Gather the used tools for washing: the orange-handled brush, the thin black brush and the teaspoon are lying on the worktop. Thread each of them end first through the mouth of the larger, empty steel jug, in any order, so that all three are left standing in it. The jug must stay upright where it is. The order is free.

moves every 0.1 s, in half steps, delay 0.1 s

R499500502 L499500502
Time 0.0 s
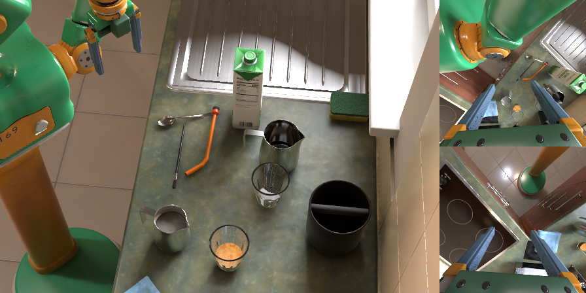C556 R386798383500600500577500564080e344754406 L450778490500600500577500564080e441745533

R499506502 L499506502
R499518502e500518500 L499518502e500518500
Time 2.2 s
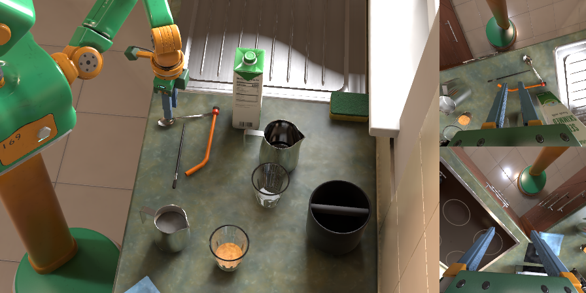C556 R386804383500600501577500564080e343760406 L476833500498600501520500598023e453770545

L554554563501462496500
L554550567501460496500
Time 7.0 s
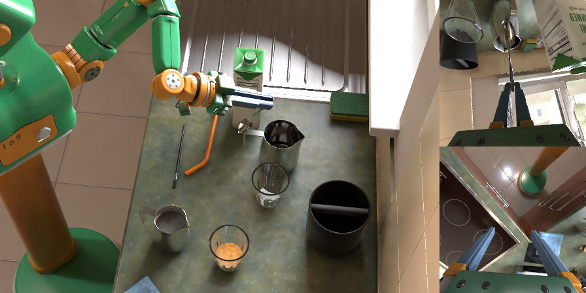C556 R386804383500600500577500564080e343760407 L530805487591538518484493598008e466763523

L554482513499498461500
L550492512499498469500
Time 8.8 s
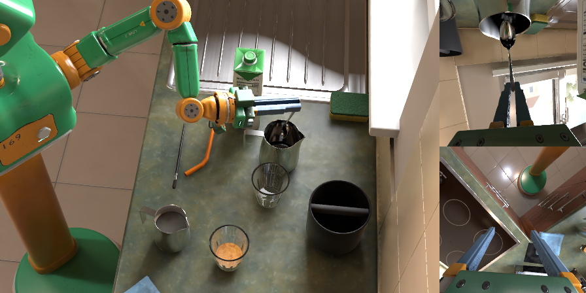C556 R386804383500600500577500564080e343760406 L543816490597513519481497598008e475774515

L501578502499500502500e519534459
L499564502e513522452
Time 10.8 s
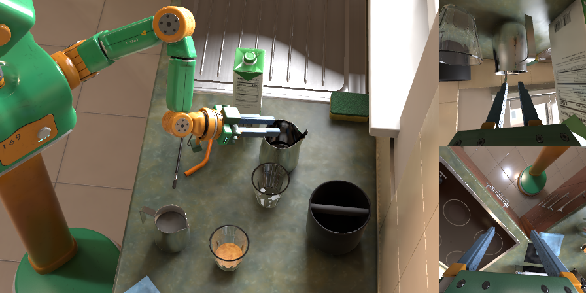C556 R386804383500600501577500564080e343760407 L528830488586545527469503595023e475771511

L431498492486486531509
L427508493486486531500
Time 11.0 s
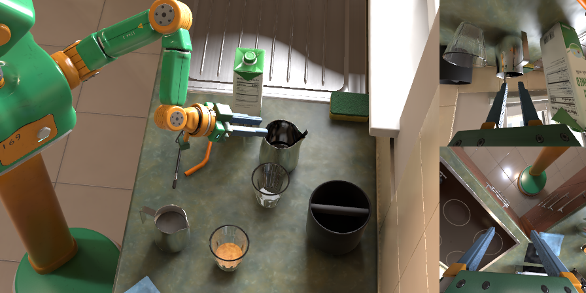C556 R386804383499600500577500564080e343760406 L520830486578556528464504593031e474769513

L425516493487484533500
L424526491485484534500
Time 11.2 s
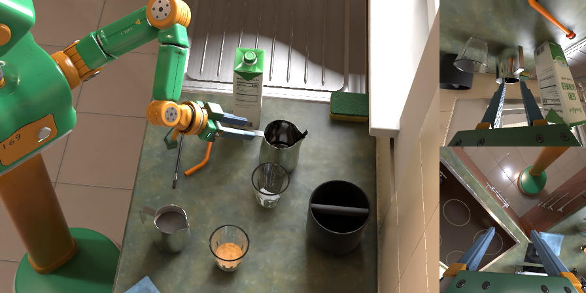C556 R386804383499600500577500564080e343760406 L512831485569566529458504591032e473768513

L426534491484486532500
L427542493485486534500
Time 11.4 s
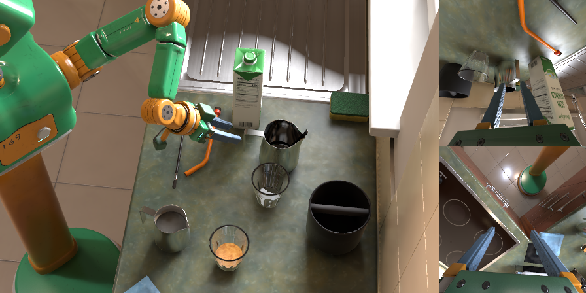C556 R386804383500600500577500564080e343760406 L504835484560575528453505588032e473768513

L427548495485486534500
L429556494483484534500
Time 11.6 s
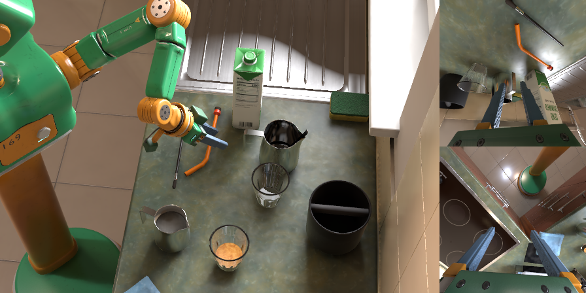C556 R386804383500600500577500564080e343760406 L497840483549583526448503585032e473769514

L436560494485486534500
L448558495488488529500
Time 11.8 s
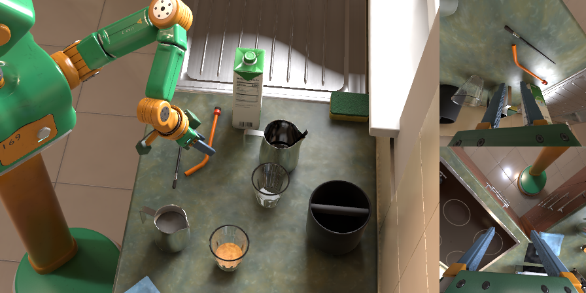C556 R386804383500600500577500564080e343760406 L490847482537590524443502582032e475771514

L463550496489492520500e512530505
L479530500495496510500
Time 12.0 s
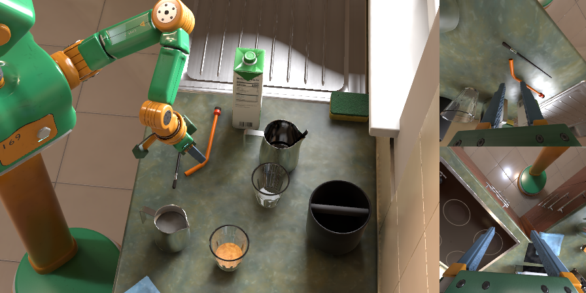C556 R386804383500600500577500564080e343760406 L486853482529593521440500580032e476774515

hold
hold
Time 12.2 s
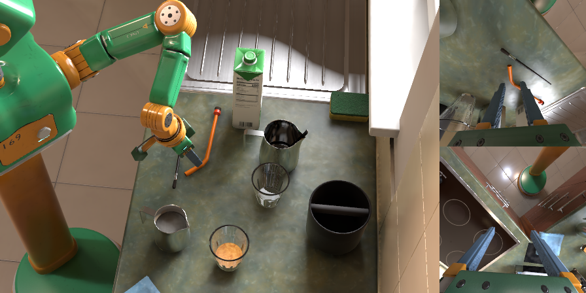C556 R386804383500600500577500564080e343760406 L485854482528594521440500580032e476775515

hold
L501520498498502501500
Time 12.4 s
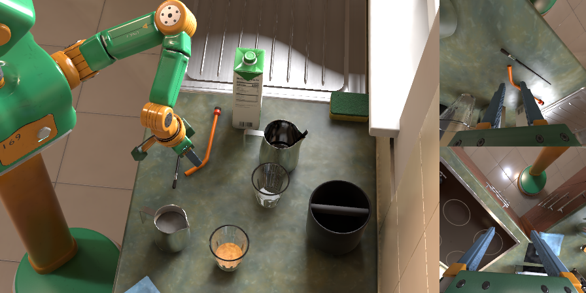C556 R386804383500600500577500564080e343760406 L485854482528594521440500580032e476775515

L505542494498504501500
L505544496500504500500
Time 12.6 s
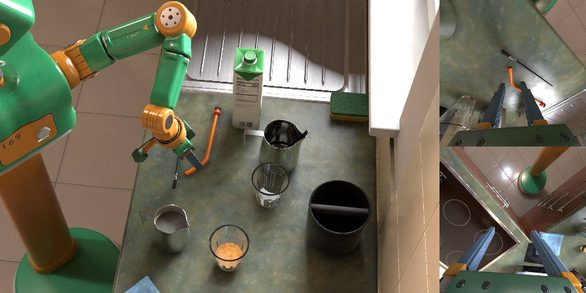C556 R386804383500600500577500564080e343760406 L486858481528594520441500581032e477776513

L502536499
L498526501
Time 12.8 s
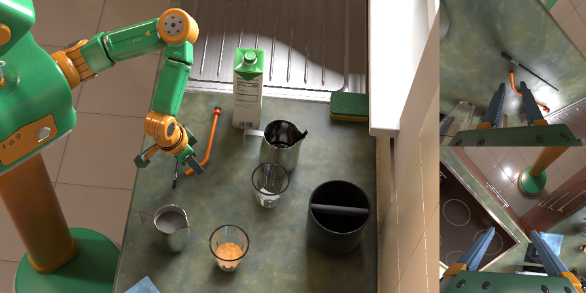C556 R386804383500600500577500564080e343760406 L486863481528594521442499581032e478778510

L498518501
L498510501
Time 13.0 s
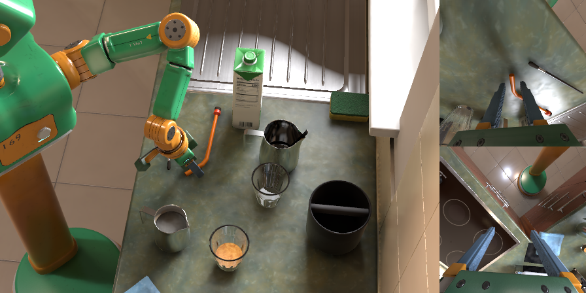C556 R386804383500600500577500564080e343760406 L486865481528594520442500581032e478779509

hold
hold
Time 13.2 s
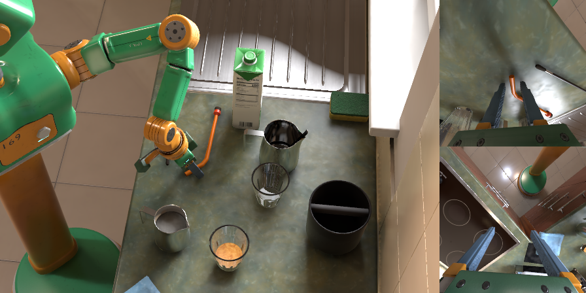C556 R386804383500600500577500564080e343760406 L486865481528594520442500581032e478779509

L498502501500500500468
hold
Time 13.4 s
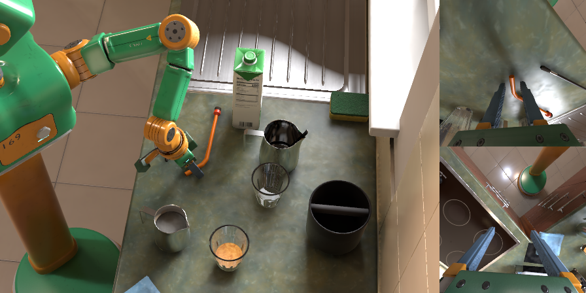C556 R386804383500600500577500564080e343760406 L486865481528594520442500581032e478779509

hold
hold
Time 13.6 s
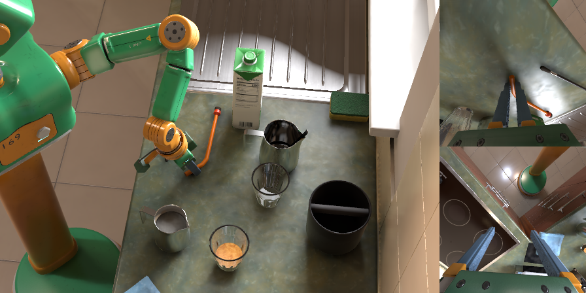C556 R386804383500600500577500564080e343760406 L486865481528594520442500581010e478779509

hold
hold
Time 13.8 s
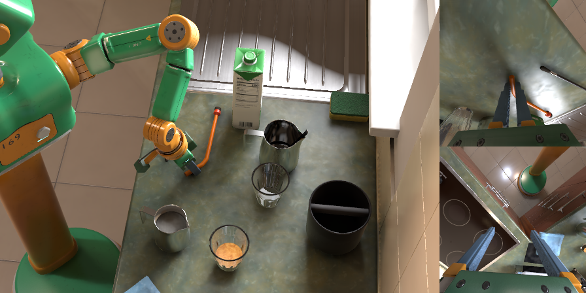C556 R386804383500600500577500564080e343760406 L486865481528594520442500581010e478779509

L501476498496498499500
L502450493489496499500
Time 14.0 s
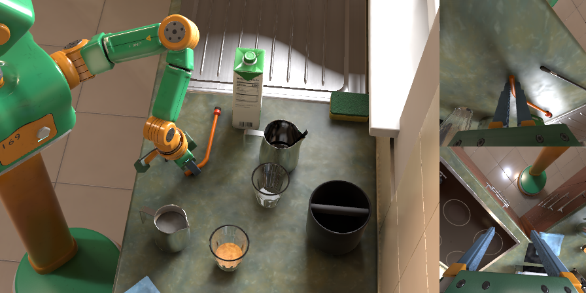C556 R386804383500600501577500564080e343760406 L486863480528594519442501581010e478778510

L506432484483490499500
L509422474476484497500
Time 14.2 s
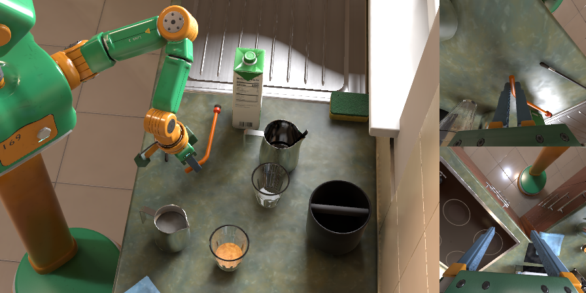C556 R386804383500600501577500564080e343760406 L487856479528595514439506579010e476776516

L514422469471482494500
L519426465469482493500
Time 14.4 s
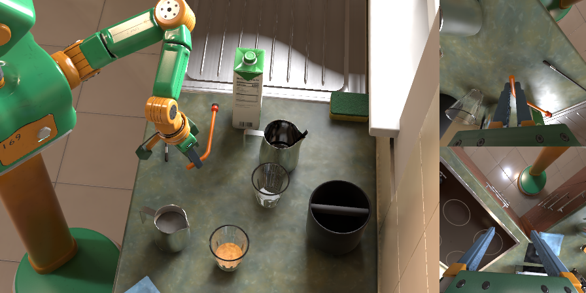C556 R386804383500600501577500564080e343760406 L488847475529596505434516573010e475776521

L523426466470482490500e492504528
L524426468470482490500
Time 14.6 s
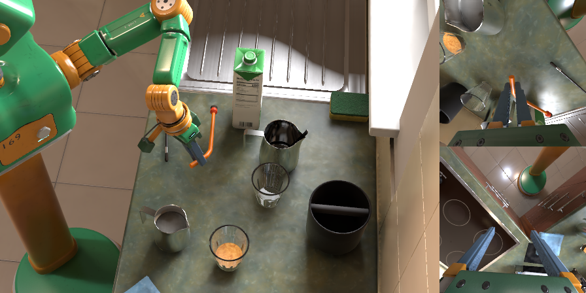C556 R386804383500600501577500564080e343760406 L491839471532595496430526566010e474776524

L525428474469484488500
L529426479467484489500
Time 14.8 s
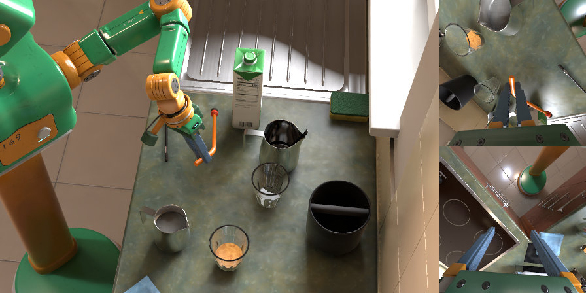C556 R386804383500600501577500564080e343760406 L494832468536593487427536558010e473777527

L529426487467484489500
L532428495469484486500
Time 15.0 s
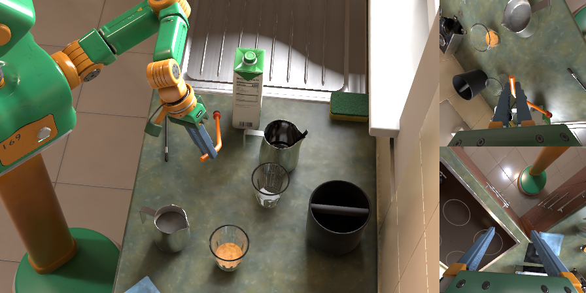C556 R386804383500600501577500564080e343760406 L497824466540589478425545549010e472778530

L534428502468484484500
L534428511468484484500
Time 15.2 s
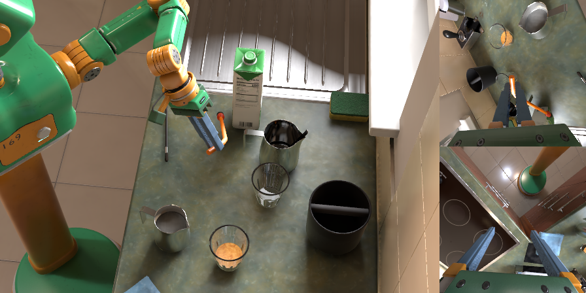C556 R386804383500600501577500564080e343760406 L501816466546584470425555538010e471781533

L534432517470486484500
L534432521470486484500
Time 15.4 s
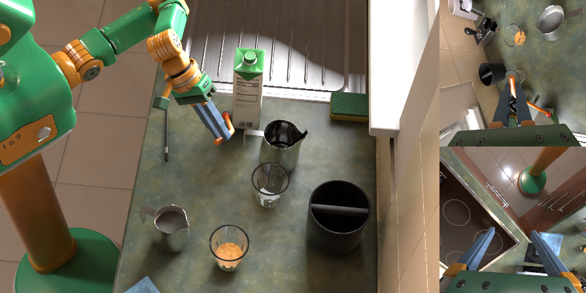C556 R386804383500600501577500564080e343760406 L505808468552577463427562528010e471786535

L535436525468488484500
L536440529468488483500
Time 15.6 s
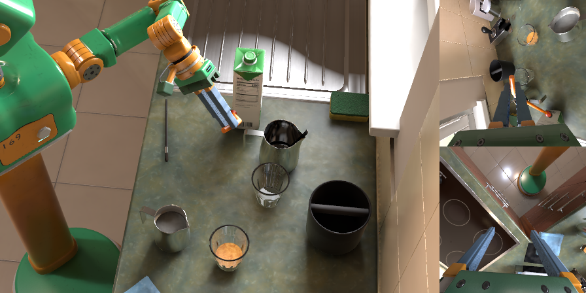C556 R386804383500600501577500564080e343760406 L509802470557570457429569517010e471792536

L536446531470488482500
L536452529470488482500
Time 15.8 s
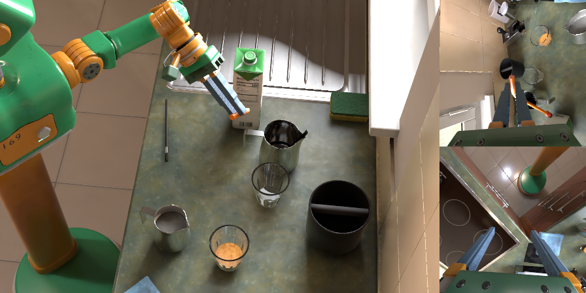C556 R386804383500600501577500564080e343760406 L513796474563560451433574505010e471798536

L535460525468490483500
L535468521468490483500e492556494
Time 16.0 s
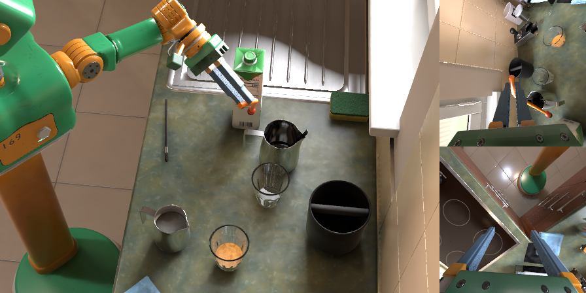C556 R386804383500600501577500564080e343760406 L517792476568550447438578494010e471804535

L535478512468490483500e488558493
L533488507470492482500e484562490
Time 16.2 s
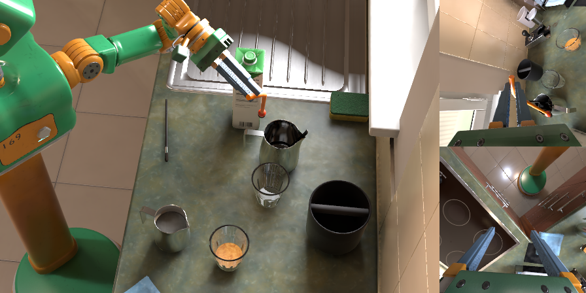C556 R386804383500600500577500564080e343760406 L521789478573539444443581482010e469810534

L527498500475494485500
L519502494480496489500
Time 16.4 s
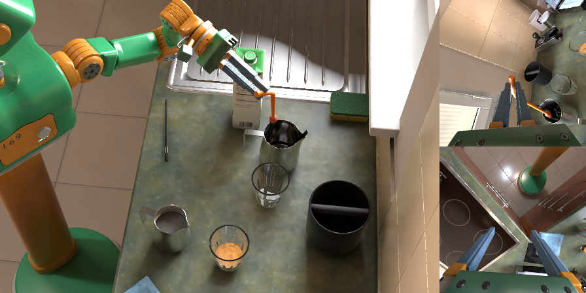C556 R386804383500600500577500564080e344760406 L525789478576529442449582473010e468817533

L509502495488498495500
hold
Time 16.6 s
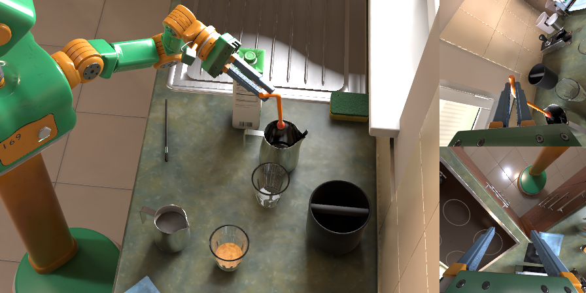C556 R386804383500600500577500564080e344760406 L526790477577524441451581469010e467820532

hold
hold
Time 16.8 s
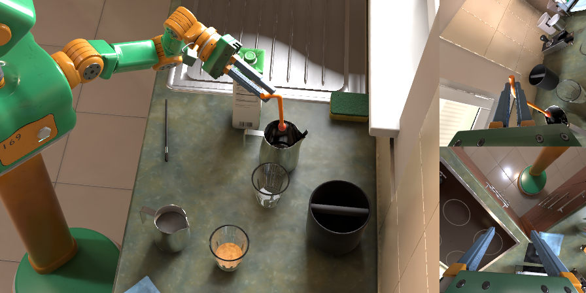C556 R386804383500600500577500564080e344760406 L526790477577524442451581468010e467820532

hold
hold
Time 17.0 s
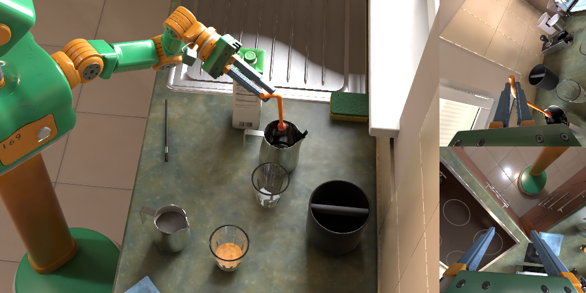C556 R386804383500600500577500564080e344760406 L526790477577524442451581469010e467820532

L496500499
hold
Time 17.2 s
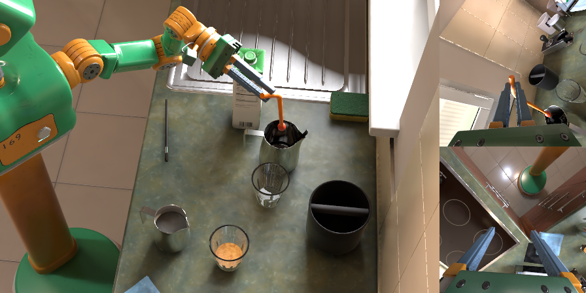C556 R386804383500600500577500564080e344760406 L526790477577524442451581469010e467820532

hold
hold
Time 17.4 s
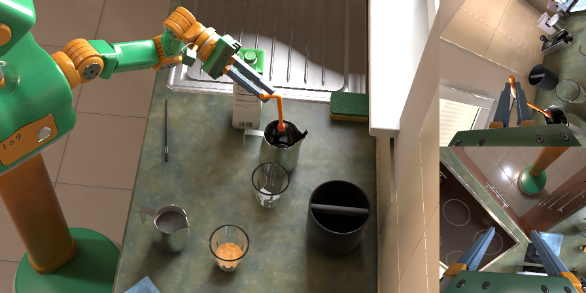C556 R386804383500600500577500564080e344760406 L526790477577524442451581469010e467820532

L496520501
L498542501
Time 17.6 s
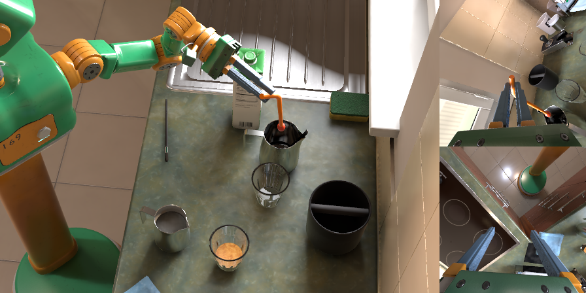C556 R386804383500600500577500564080e344760406 L526792477577524441451581469010e466822532

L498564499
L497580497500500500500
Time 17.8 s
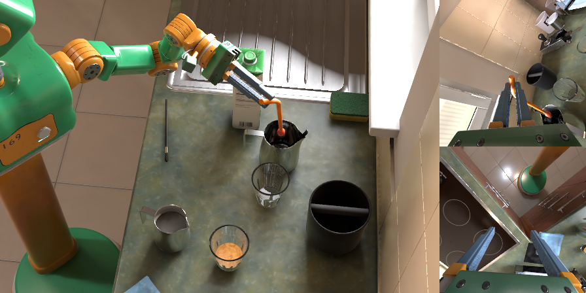C556 R386804383500600500577500564080e344760406 L526798476577524441451581468010e462828531

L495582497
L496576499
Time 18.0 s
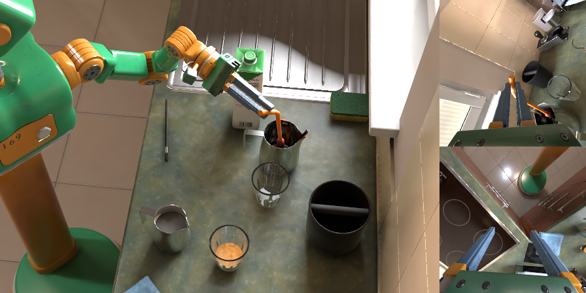C556 R386804383500600500577500564080e344760406 L526808476577523441451581468010e455835529

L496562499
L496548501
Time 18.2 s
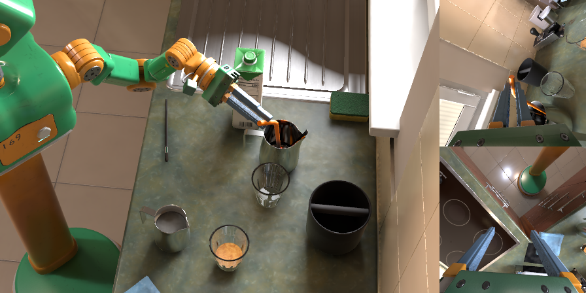C556 R386804383500600500577500564080e344760406 L525815476577524441451581469010e449839528

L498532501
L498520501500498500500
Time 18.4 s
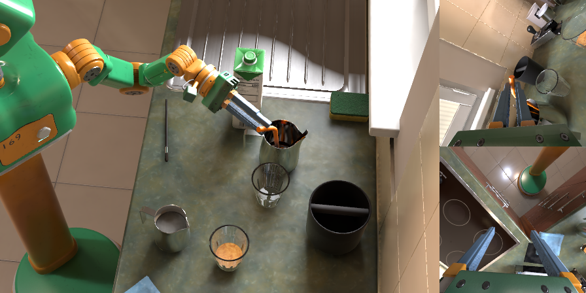C556 R386804383500600500577500564080e344760406 L525819476577524441451581469010e447840528

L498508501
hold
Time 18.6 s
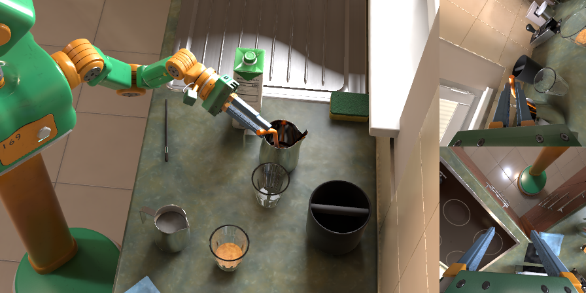C556 R386804383500600500577500564080e344760406 L525821476578524442451582468010e445841528

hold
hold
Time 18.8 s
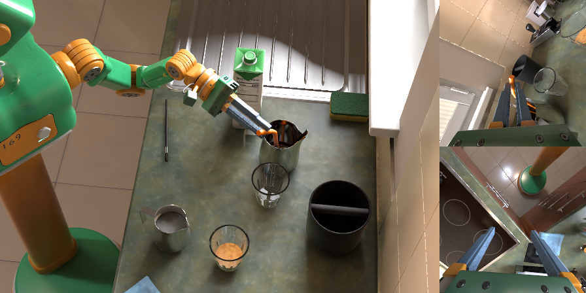C556 R386804383500600500577500564080e344760406 L525820476578524442451581468010e446841528

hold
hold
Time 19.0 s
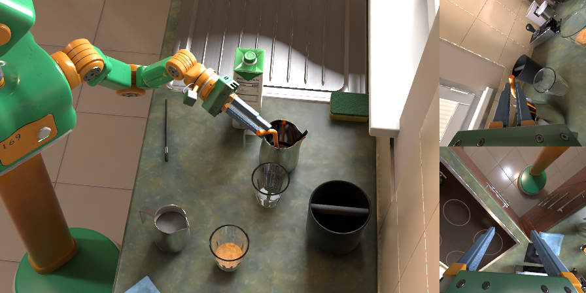C556 R386804383500600500577500564080e344760406 L525820476578524442451581468010e446841528

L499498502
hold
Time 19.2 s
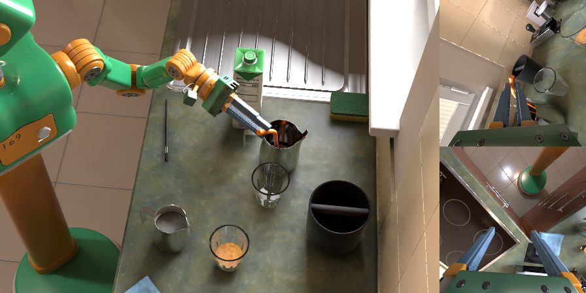C556 R386804383500600500577500564080e344760406 L525820476578524442451581468010e446841528

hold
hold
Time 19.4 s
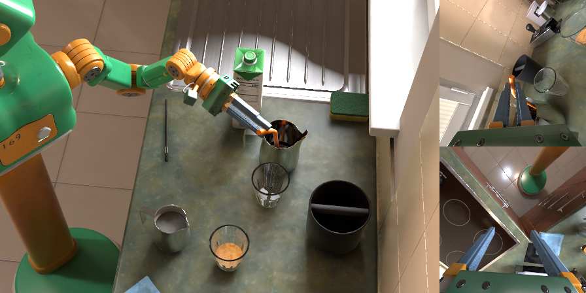C556 R386804383500600500577500564080e344760406 L525820476578524442451581468010e446841528

L498498501500500500540
L498498501500500500540
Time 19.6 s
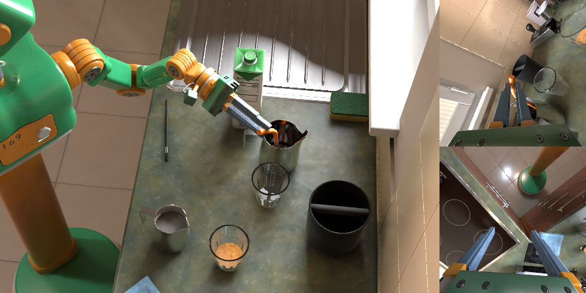C556 R386804383500600500577500564080e344760406 L525820476578524442451581468015e446841528

L498500501500500500540
L496500501500500500519
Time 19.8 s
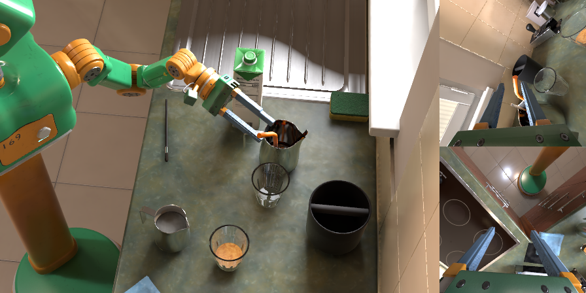C556 R386804383500600500577500564080e344760406 L525820476578524442451581468055e446841528

hold
hold
